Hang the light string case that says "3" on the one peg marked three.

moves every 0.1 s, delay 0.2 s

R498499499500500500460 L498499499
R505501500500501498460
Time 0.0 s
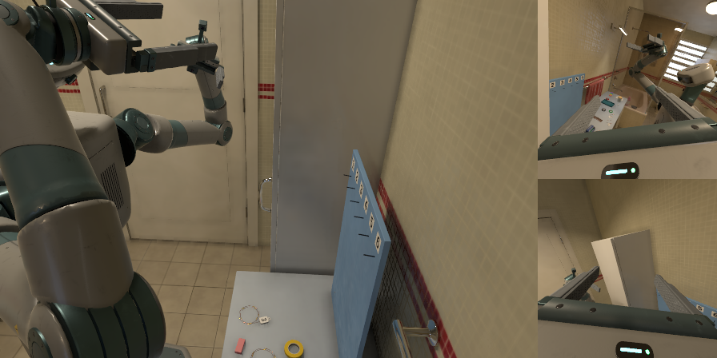C531 R468518404561507579572534440128e462571301 L453557484516507401411457483128e451635568

R515504503499501495460
R528511507497501491483
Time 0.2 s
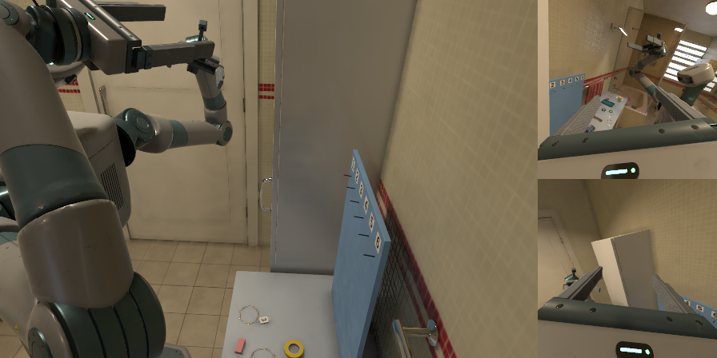C531 R468518404562507578572534440087e462571301 L453557484516507401412457483128e451635568

R538517510495501488500
R542527513494499485500
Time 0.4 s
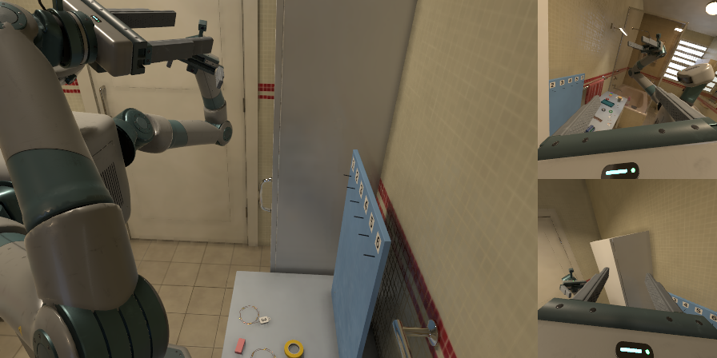C531 R471519405562506578573532439070e462572301 L453557484516507401412457483128e451635568

R541537516492497482500
R536547517491494481500
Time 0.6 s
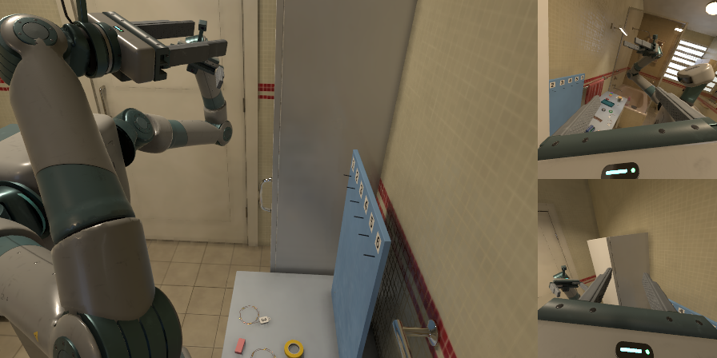C531 R478522407563504578575524438070e465577302 L453557484516507401412457483128e451635568

R529554518490492481500
R523558517490490481500
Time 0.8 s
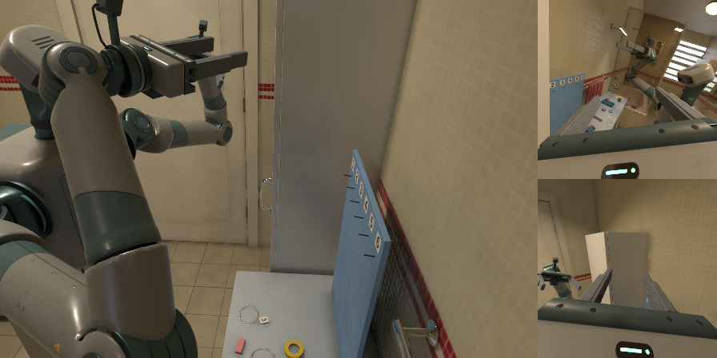C531 R487531411561500580579510440070e468593304 L453557484516507401412457483128e451635568

R518561516490489482500
R514563514491489482500
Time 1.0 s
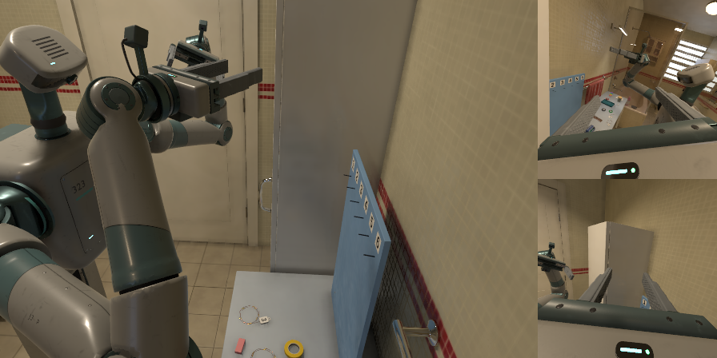C531 R492541414556499583583497444070e468605304 L453557484516507401412457483128e451634568

R510565512491489483500e478564492
R508566510492489484500e474558490
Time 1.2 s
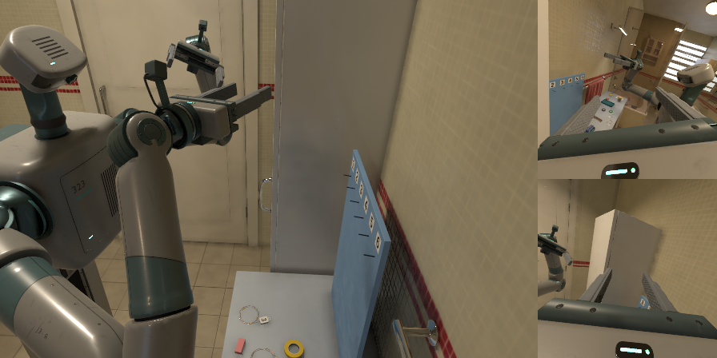C531 R495552417550498587585485450070e466618304 L453557484516507401412457483128e451634568

R506566507493489485500e470552487
R504567505494490485500
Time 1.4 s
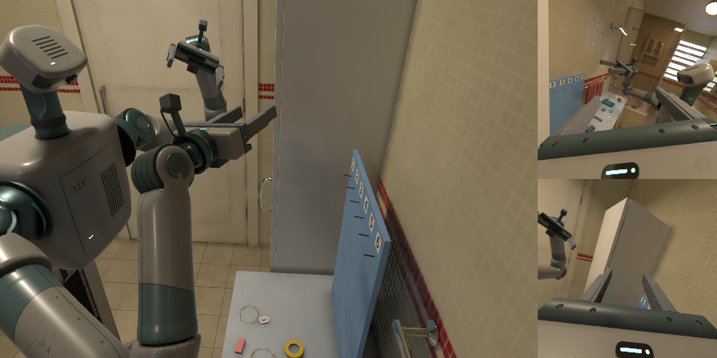C531 R497564419544497590586474457070e462628302 L453557484516507401412457483128e451634568

R502567503494491486500
R500567500496491487500
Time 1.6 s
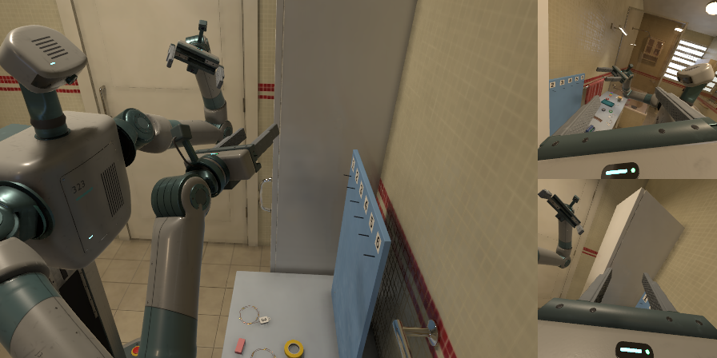C531 R498575421538497592586465464070e457637300 L453557484516507401412457483128e451635568

R498567497497492488500
R497566493499493490500
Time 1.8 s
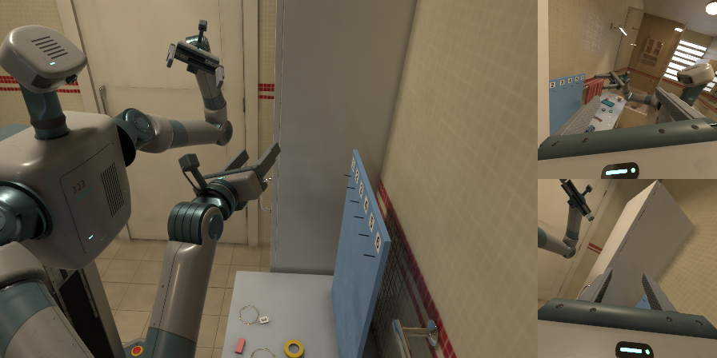C531 R498587421533497594585457469070e451645298 L453557484516507401412457483128e451635568

R495565489501495491500
R494564485503497493500
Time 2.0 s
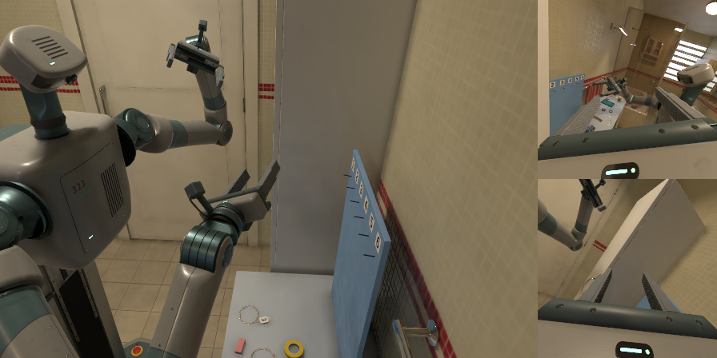C531 R498599420528496596583451473070e444652297 L453557484516507401412457483128e451635568

R493563480506498496500
R492560475509500499500
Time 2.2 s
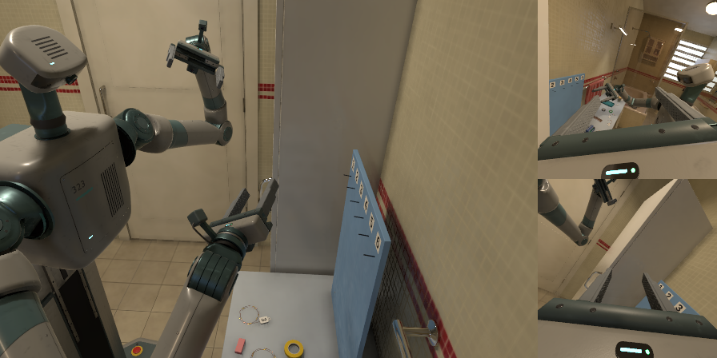C531 R497610418526493596581448474070e436661297 L453557484516507401412457483128e451635568

R491557470511503503500
R490552466514505507500
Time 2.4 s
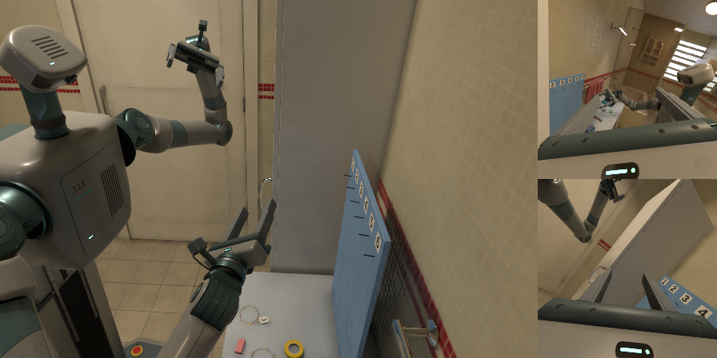C531 R496621414525488596581448472070e425670298 L453557484516507401412457483128e451635568

R490545463515507510500
R491538463516509512500
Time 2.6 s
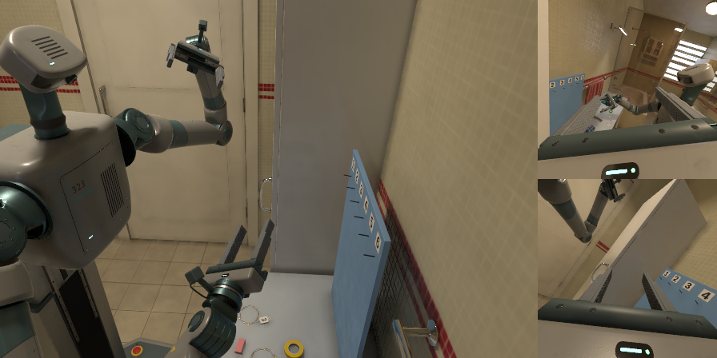C531 R495630408528482594582454467070e413679301 L453557484516507401412457483128e451635568

R492531465516510514500
R494526468516510515500
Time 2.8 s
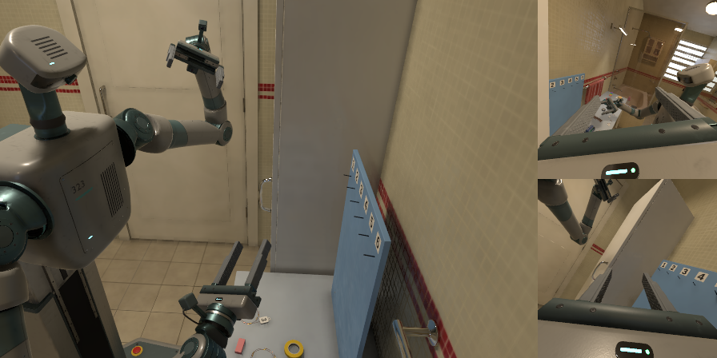C531 R494638402534475591583463459070e401685303 L453557484516507401412457483128e451635568

R495522471515511516500
R496520474514511516500
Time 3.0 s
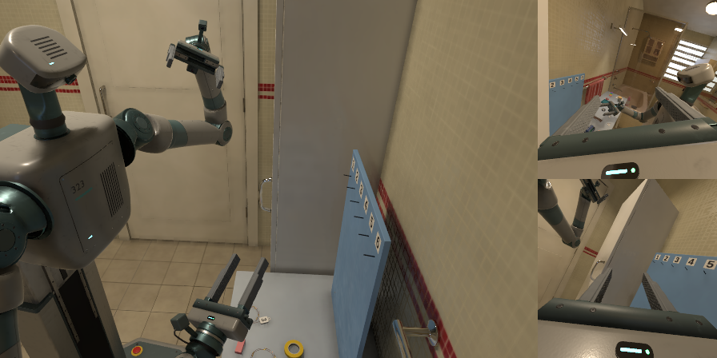C531 R493643396542471586583475451070e390689306 L453557484516507401412457483128e451635568

R496519476513511517500
R496520479512511518500
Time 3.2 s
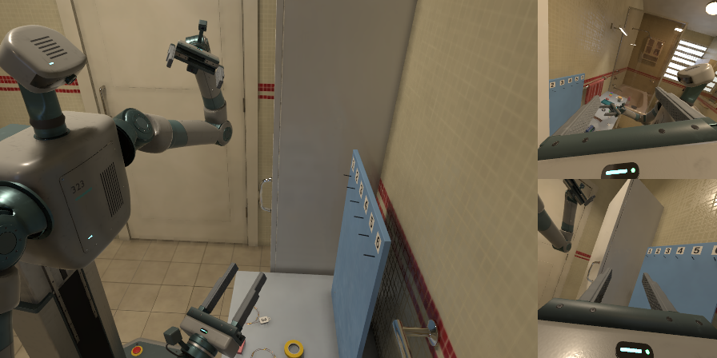C531 R492646392551468580582488444070e382690308 L453557484516507401412457483128e451635568

R497521482511511518500
R498523487509511519500
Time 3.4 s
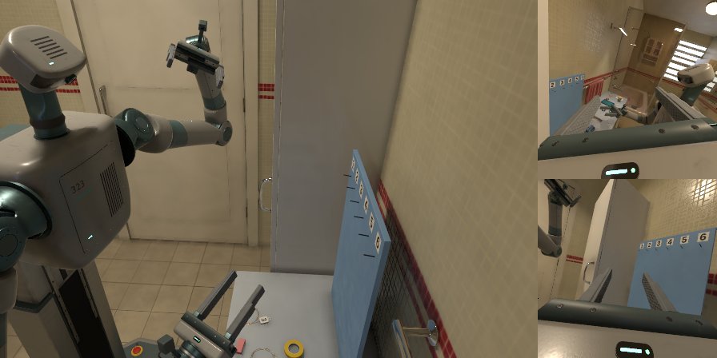C531 R492650388559469574578501438070e375691308 L453557484516507401412457483128e451635568

R499525492507511519500
R499529499504511520500
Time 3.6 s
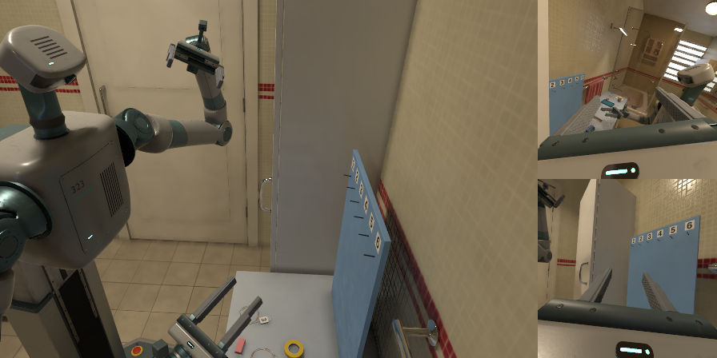C531 R492654385567471568574513433070e369689307 L453557484516507401412457483128e451635568

R499533505502511521500e523461447
R500539513498510521500
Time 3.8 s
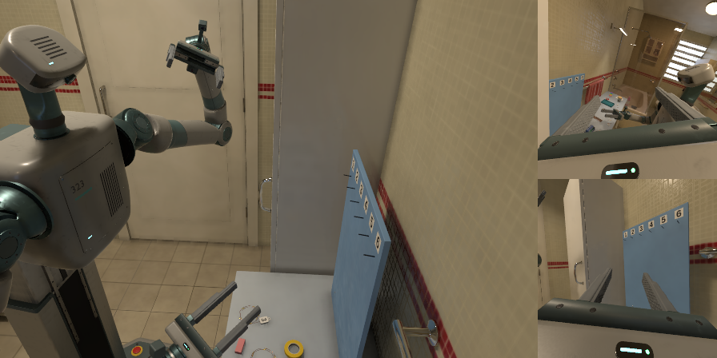C531 R492659385574478563567524429070e369685300 L453557484516507401412457483128e451635568

R501547520493509521500
R502553528488507520500
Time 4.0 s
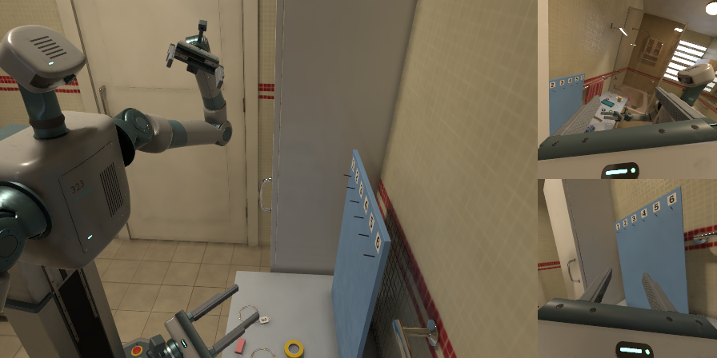C531 R492664387580487558559532426070e375678291 L453557484516507401412457483128e451635568

R502555534485506519500
R501555539482504517500
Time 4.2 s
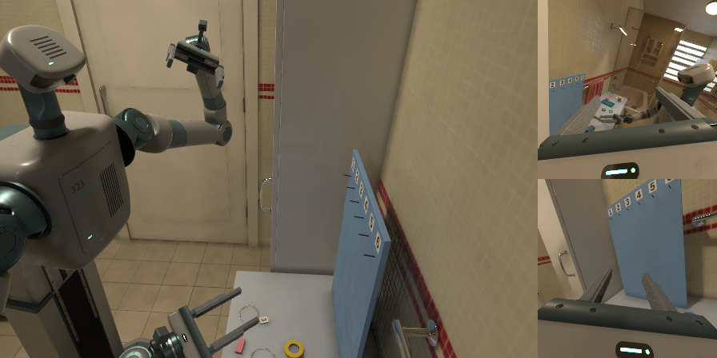C531 R492673392584500554551534421070e385675287 L453557484516507401412457483128e451635568

R500554542481502516500
R501552542480501515500
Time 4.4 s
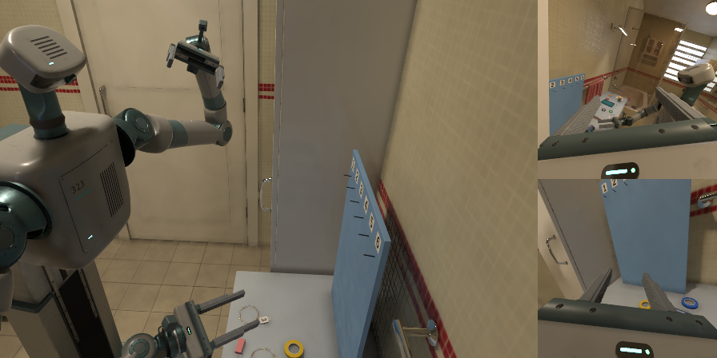C531 R493683398585513551545531416070e394675290 L453557484516507401412457483128e451635568

R501550542480501515500
R502547540480501515500
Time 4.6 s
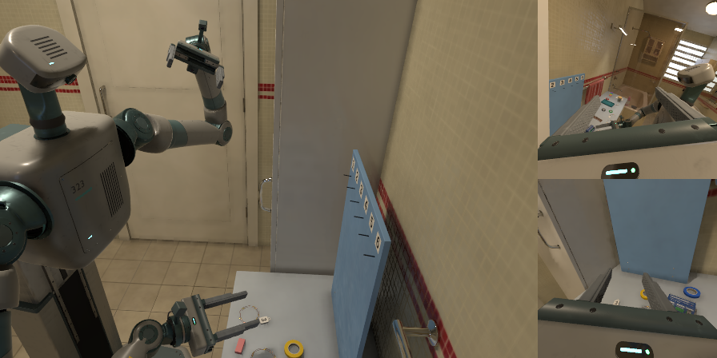C531 R493692406584526548542525413070e403678295 L453557484516507401412457483128e451635568

R501545538481502516500
R501541534482502516500
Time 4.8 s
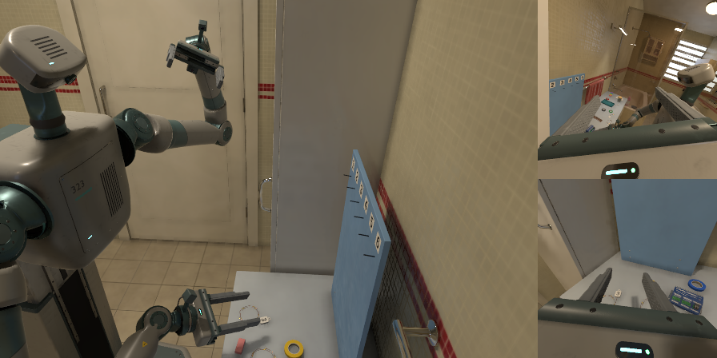C531 R494701413582539543539518410070e412681303 L453557484516507401412457483128e451635568

R500538531483503517500
R500531525485504517500e534509553
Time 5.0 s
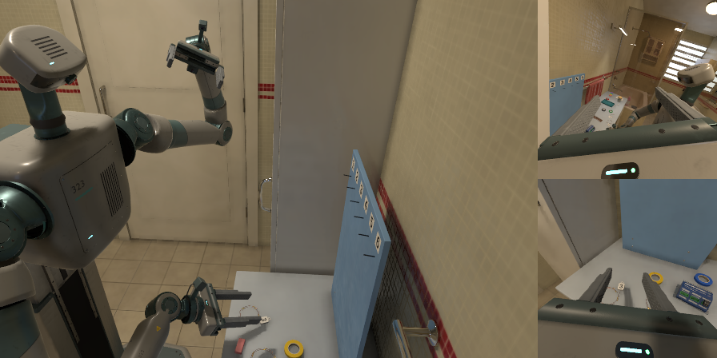C531 R494709419578551537537511408070e419684313 L453557484516507401412457483128e451635568

R499525519487505517500
R499517513490505514500
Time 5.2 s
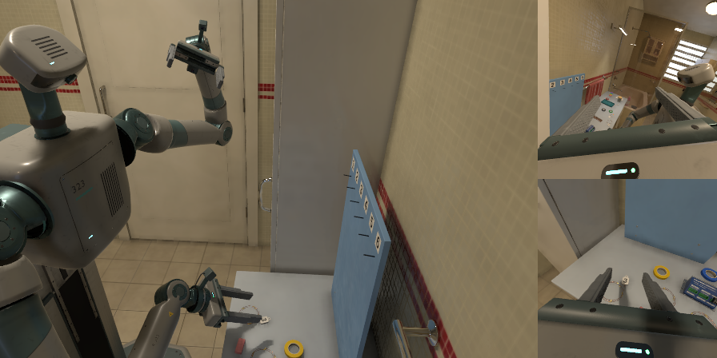C531 R494715424573561530534505406070e426685322 L453557484516507401412457483128e451634568

R498511508493504511500
R498507504
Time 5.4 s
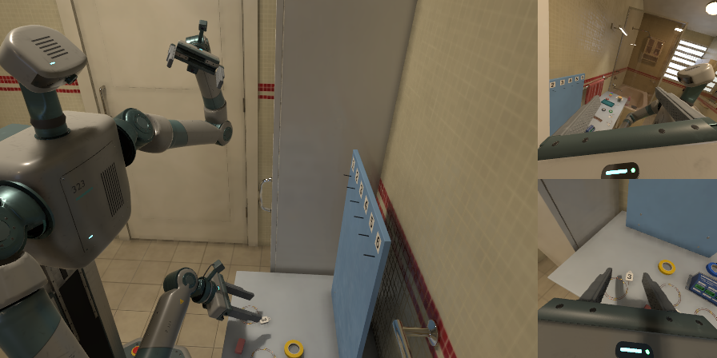C531 R494718427568569523531502405070e430686329 L453557484516507401412457483128e451634568

hold
R499501500500501501500
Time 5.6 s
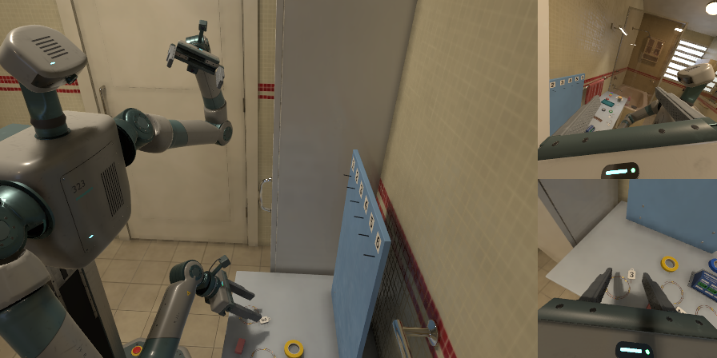C531 R494720428565573520529500404070e432686333 L453557484516507401412457483128e451634568

hold
hold
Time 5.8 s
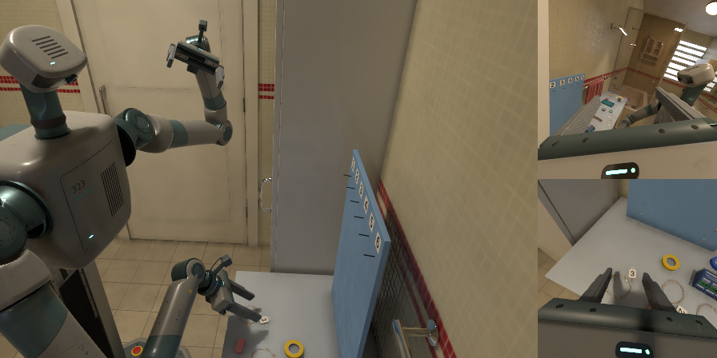C531 R494720428565574519529500404070e432686333 L453557484516507401412457483128e451634568

hold
hold
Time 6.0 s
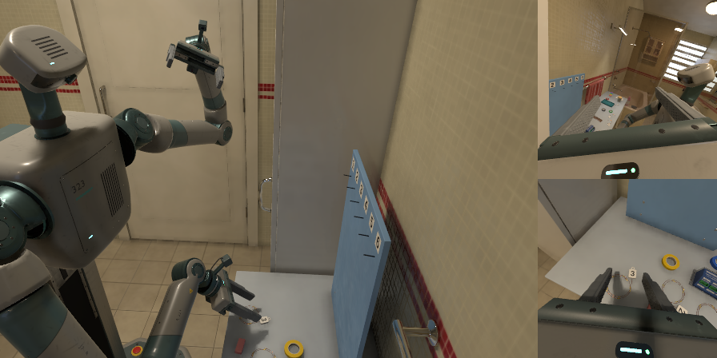C531 R494720428565574519528500404070e432686334 L453557484516507401412457483128e451634568

hold
R498498499
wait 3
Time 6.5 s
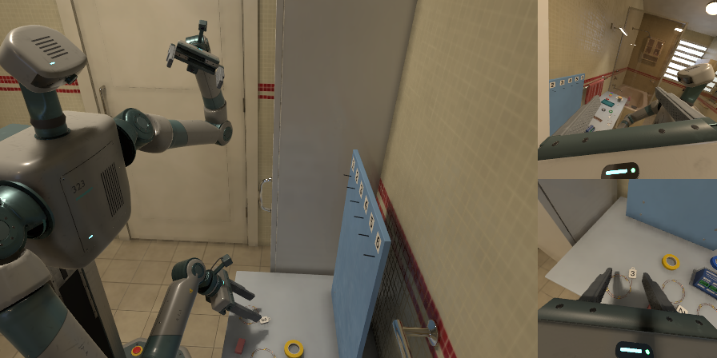C531 R494720428565574519528500404070e432686334 L453557484516507401412457483128e451634568

R505503497500500500470
R511507494
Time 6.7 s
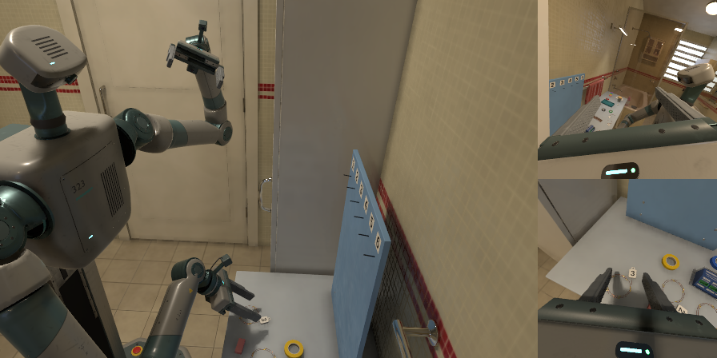C531 R494720428565574519528500404070e432686334 L453557484516507401412457483128e451634568

R516513493500499500500
R517517493
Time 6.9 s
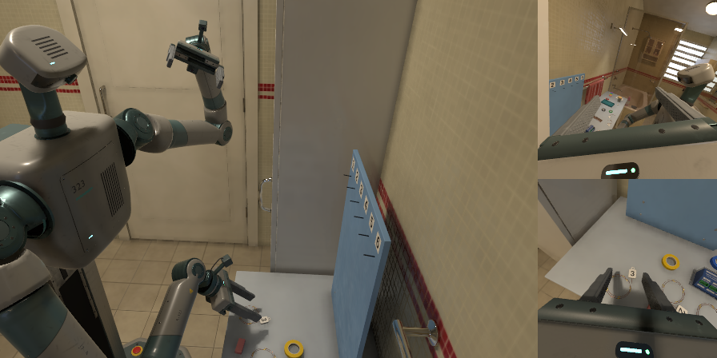C531 R495721428564574519528500404053e432686334 L453557484516507401412457483128e451634568

R515518496500499500500
R512517497
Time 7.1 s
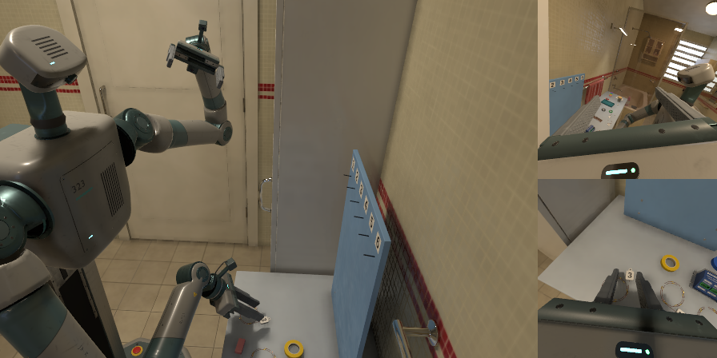C531 R498723427564574519529500404040e432686333 L453557484516507401412457483128e451634568

R507513499
R504509500
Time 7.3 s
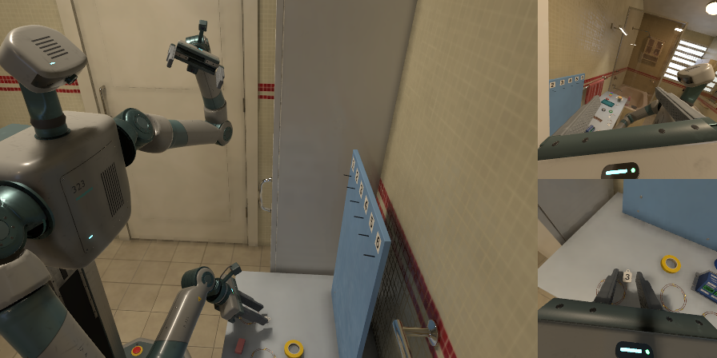C531 R501728426564574519529500404040e433685332 L453557484516507401412457483128e451634568

R501504500500500500500
hold
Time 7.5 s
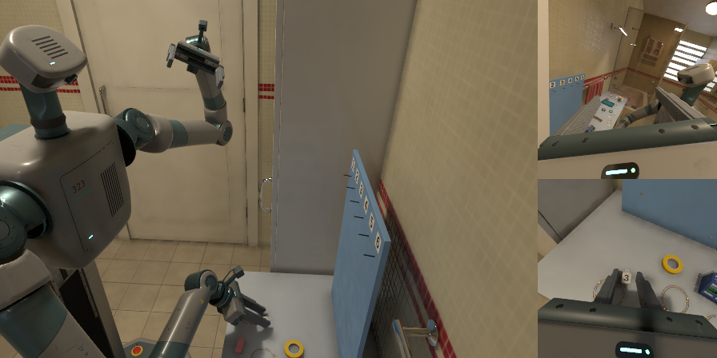C531 R502730426564574520529500404040e433685332 L453557484516507401412457483128e451634568

hold
hold
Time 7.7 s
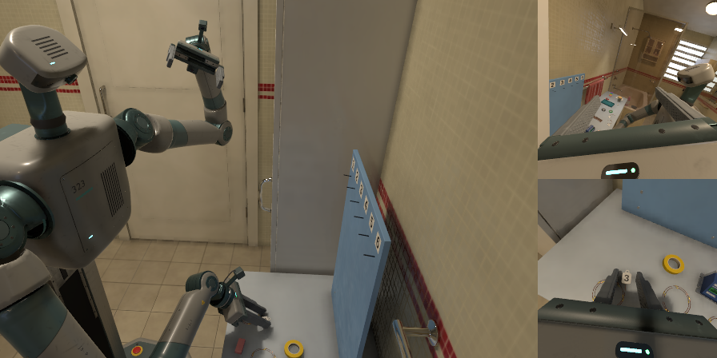C531 R502730426564574519529500404040e433685332 L453557484516507401412457483128e451634568

R499499499500500500474
hold
hold
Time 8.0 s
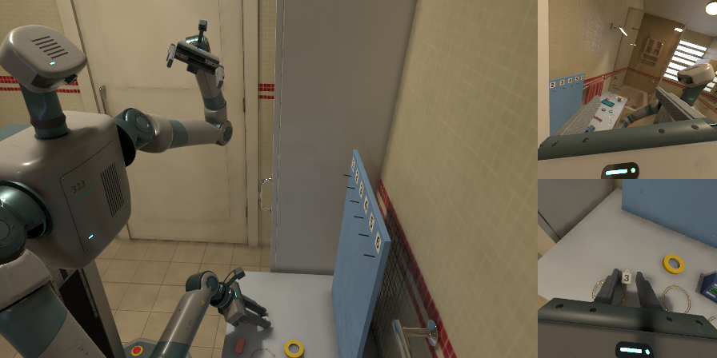C531 R502730426564574519529500404023e433685332 L453557484516507401412457483128e451634568

hold
R499496500
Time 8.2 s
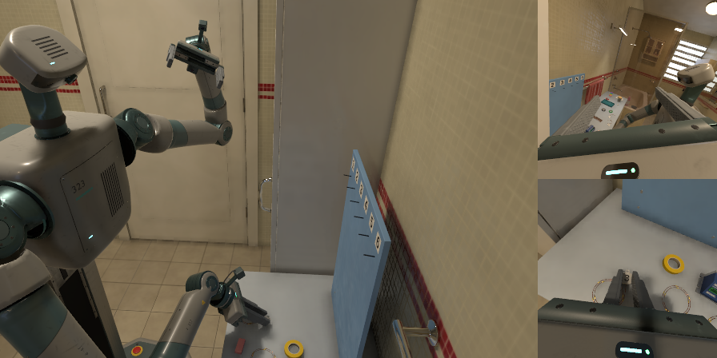C531 R502730426564574519529500404021e433685332 L453557484516507401412457483128e451634568

R499489500
R500479500500500498500
R501468499501501494500
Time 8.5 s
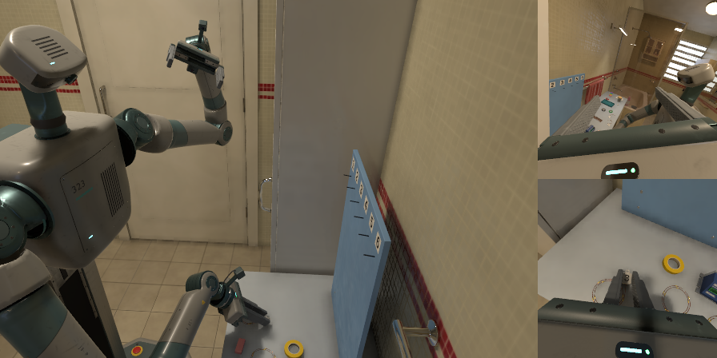C531 R502729426564574519529500404021e433685332 L453557484516507401412457483128e451634568

R503457499501502488500
R504448499502503482500e496503500
